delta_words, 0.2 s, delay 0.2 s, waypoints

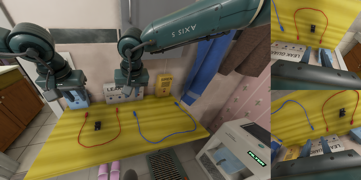R -18 224 314, -5 95 32, -99 -1 -13, 32. L -225 217 279, -7 94 32, -98 -2 -17, 32. Base. Camera 1242, 0 54 84, 100 0 0

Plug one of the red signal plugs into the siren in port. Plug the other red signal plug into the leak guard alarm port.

R left 62 down 64 away 42 tipaway 8 ccw 2 tipleft 1 L left 41 down 72 away 45 tipaway 8 ccw 3 tipleft 1 B500500500
